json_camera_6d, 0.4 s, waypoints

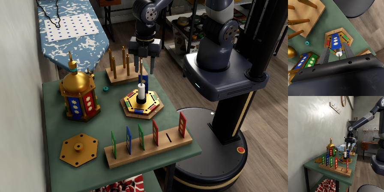R 2 -100 905, -2 77 63, 98 13 -13, 46. Base. Camera 683, 0 -73 -68
{"arm": {"position": [0.002, -0.100, 0.905], "rotation": [0.177, -0.622, 0.762, 0.984, 0.126, -0.126], "gripper": 0.046}, "base": [0.000, 0.000, 0.000]}

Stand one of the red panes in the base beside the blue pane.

{"arm": {"position": [0.051, -0.091, 0.867], "rotation": [0.357, -0.605, 0.712, 0.934, 0.249, -0.257], "gripper": 0.053}, "base": [0.000, 0.000, 0.000]}
